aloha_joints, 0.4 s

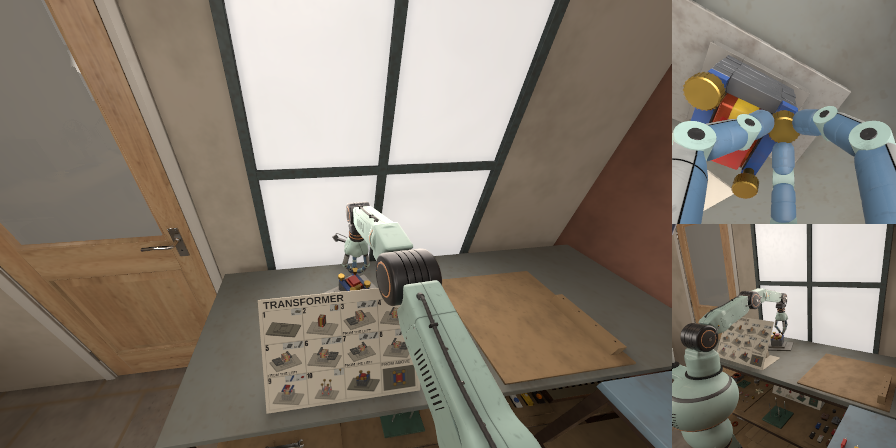R joints -3 65 35 0 76 71, 697 38 111, -1 0 -100, 37 -93 0, 19, tips 0 -17 146, 15 7 145, -16 8 146. Torso joints 321. Base. Camera 55 198 734, 84 -11 -53, -13 -99 0
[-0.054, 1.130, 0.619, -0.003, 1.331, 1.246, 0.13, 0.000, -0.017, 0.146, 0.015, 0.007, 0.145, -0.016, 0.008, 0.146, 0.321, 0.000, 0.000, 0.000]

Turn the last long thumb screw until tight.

[-0.054, 1.138, 0.610, -0.006, 1.329, 2.140, 0.02, 0.000, -0.013, 0.145, 0.009, 0.009, 0.144, -0.009, 0.003, 0.143, 0.321, 0.000, 0.000, 0.000]
